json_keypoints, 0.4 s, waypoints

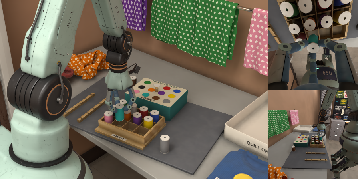R 320 66 900, 1 1 -100, -51 -86 -1, 27, tips 0 -22 146, 19 11 146, -18 10 146. Base. Camera -447 -712 1603, 64 59 -50, 68 -74 0
{"arm": {"points": [318.7, 64.5, 1019.5, 331.5, 85.6, 899.8, 307.9, 45.5, 899.3], "thumb": [0.0, -21.7, 146.2], "index": [18.9, 10.6, 146.0], "middle": [-17.6, 10.4, 146.3]}, "base": [0.0, 0.0, 0.000]}

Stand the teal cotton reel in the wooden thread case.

{"arm": {"points": [318.7, 64.6, 1011.1, 327.9, 78.9, 891.2, 311.8, 51.6, 891.0], "thumb": [0.0, -11.9, 142.2], "index": [5.5, 3.3, 139.8], "middle": [-4.5, 2.4, 139.3]}}
